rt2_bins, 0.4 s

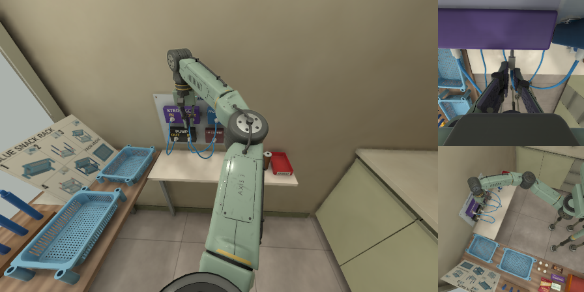R 847 -59 238, 1 0 -100, -31 -95 0, 9. Base. Head -16 38. Camera 239 -24 569, 76 -22 -61, -28 -96 0

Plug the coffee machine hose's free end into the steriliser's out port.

0 137 124 128 128 127 128 254 128 128 128 128 128
